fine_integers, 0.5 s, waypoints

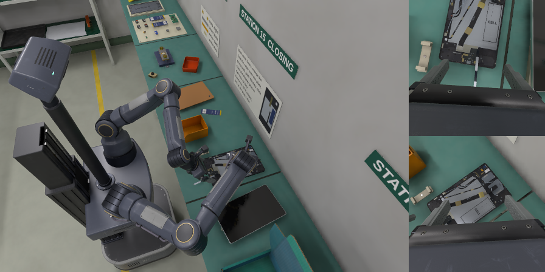R 597 -157 943, 31 52 -80, 86 -52 0, 110. L 436 -136 886, 54 6 -84, 10 -99 0, 110. Base. Camera 248 -677 1897, 19 58 -80, 95 -32 -1
59682,-15740,94337,-23611,-13353,-7949,11000,43594,-13627,88564,-29791,-1523,-8876,11000,0,0,0

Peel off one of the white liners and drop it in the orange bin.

59655,-15915,91135,-23667,-13389,-7867,7000,43535,-13718,86224,-29815,-1398,-8864,7000,-5,13,1
